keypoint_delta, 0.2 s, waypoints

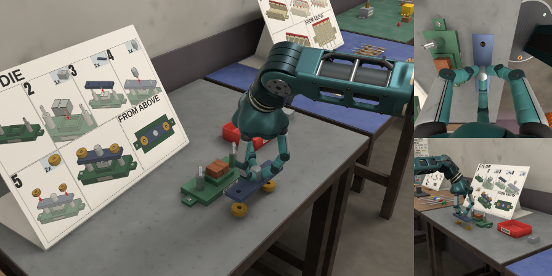R 94 475 667, 0 100 0, 34 0 -94, 16, tips 0 -17 151, 13 8 151, -14 8 150. Base. Camera 549, 0 52 86, 100 0 0

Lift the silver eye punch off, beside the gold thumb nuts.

R500502500504501486494501514t500514493i485490491m516489490 B500500500
